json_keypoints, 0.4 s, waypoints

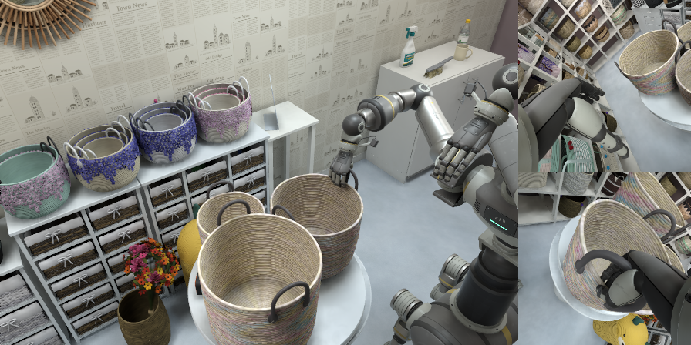R 356 -441 1058, -17 -2 -99, 91 39 -16, 2, tips 14 37 100, 17 53 104, 3 50 102, -10 52 102, -23 54 92. L 427 -62 1396, 0 0 -100, -100 0 0, 81, tips 13 10 103, 18 -89 104, 3 -89 105, -11 -90 102, -24 -88 86. Camera 1154 306 1935, -41 -67 -61, -84 54 -3
{"right": {"points": [375.5, -438.4, 1176.1, 345.4, -444.9, 1059.6, 365.7, -436.3, 1056.0], "thumb": [14.1, 36.5, 100.2], "index": [16.7, 52.7, 104.2], "middle": [3.4, 50.2, 102.1], "ring": [-10.4, 52.1, 102.3], "little": [-23.5, 54.0, 91.8]}, "left": {"points": [427.2, -62.0, 1515.6, 376.8, -62.2, 1395.6, 477.4, -62.1, 1395.5], "thumb": [12.6, 10.3, 103.3], "index": [17.7, -89.0, 104.3], "middle": [3.3, -89.5, 105.3], "ring": [-10.5, -90.1, 102.1], "little": [-23.6, -87.9, 85.7]}}

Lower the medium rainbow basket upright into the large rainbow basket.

{"right": {"points": [370.5, -438.1, 1185.4, 343.0, -444.4, 1068.3, 361.3, -436.6, 1065.3], "thumb": [16.1, 54.3, 91.0], "index": [16.8, 36.4, 97.9], "middle": [3.4, 47.6, 102.2], "ring": [-10.4, 50.4, 102.3], "little": [-23.5, 52.2, 91.8]}, "left": {"points": [427.4, -61.8, 1515.4, 376.9, -62.0, 1395.5, 477.5, -61.9, 1395.4]}}
